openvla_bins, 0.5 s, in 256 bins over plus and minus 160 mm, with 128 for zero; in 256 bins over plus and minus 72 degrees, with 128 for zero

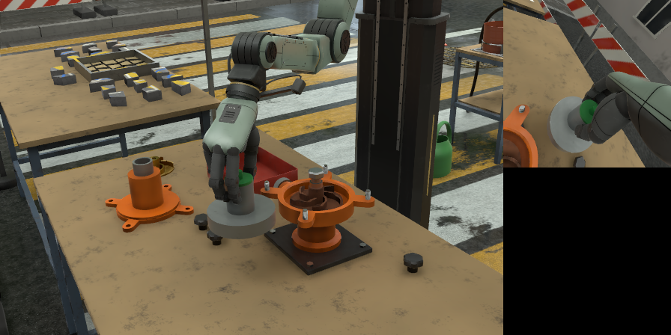R -23 38 1081, 6 90 42, -47 40 -79, 45, tips 20 23 149, 30 87 150, 7 87 149, -13 52 68. Base. Camera 1440, -5 -91 -41

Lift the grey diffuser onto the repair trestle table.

118 197 151 127 130 129 66 128 128 128 128 128 128 128 128 128 128 128 128 128 128 128
